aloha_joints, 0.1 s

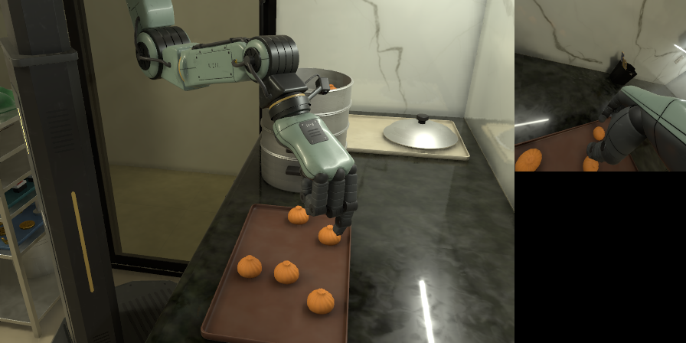R joints 81 19 85 -5 -67 9, 182 -627 940, 2 -1 -100, 1 -100 1, 30, tips 20 22 149, 19 90 150, 8 52 89, -13 48 79. Torso joints 779. Base. Camera -247 -1131 1336, 46 77 -44, 86 -52 0
[1.419, 0.329, 1.488, -0.079, -1.161, 0.158, 0.26, 0.020, 0.022, 0.149, 0.019, 0.090, 0.150, 0.008, 0.052, 0.089, -0.013, 0.048, 0.079, 0.779, 0.000, 0.000, 0.000]

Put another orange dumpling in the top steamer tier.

[1.471, 0.396, 1.290, -0.062, -1.018, 0.116, 0.26, 0.020, 0.022, 0.149, 0.019, 0.089, 0.150, 0.008, 0.052, 0.089, -0.013, 0.049, 0.079, 0.779, 0.000, 0.000, 0.000]
